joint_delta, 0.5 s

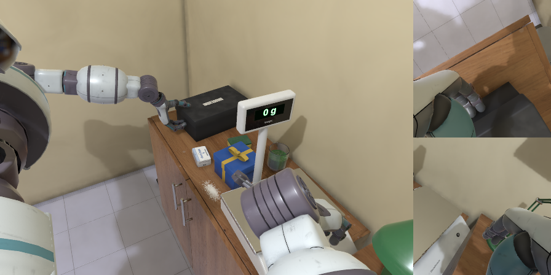R joints 88 66 -72 140 -129 85 -108, 537 -204 1101, 0 0 -100, 100 0 0, 119, tips 21 -14 152, 30 130 154, 6 130 155. L joints 3 75 -3 102 59 -48 -156, 626 645 901, 92 8 -38, 38 3 93, 68, tips 21 -14 153, 30 -102 155, 6 -103 154. Torso joints 525. Camera 220 -412 1644, 35 71 -62, 89 -45 -1

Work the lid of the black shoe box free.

R500499500498500500499500 L527490484491498492491499t500500500i500500500m500500500
